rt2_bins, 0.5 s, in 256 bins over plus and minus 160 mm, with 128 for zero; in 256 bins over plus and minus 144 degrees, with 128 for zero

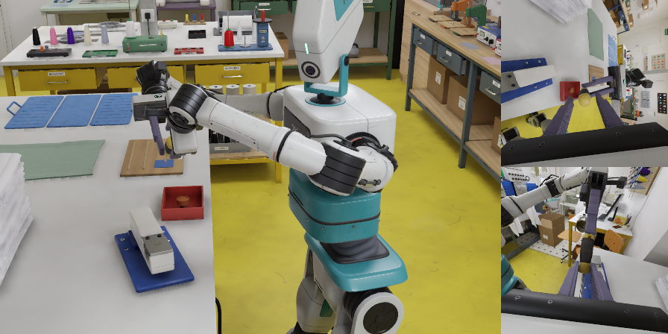R 468 9 230, -3 88 -47, 100 3 0, 26. L 466 87 275, 2 -81 -58, 1 -58 81, 55. Base. Camera 646 1449 791, -23 -89 -39, -97 26 -1

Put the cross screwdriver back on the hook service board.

0 131 74 119 123 128 126 236 127 183 143 128 128 128 146 128 128 128
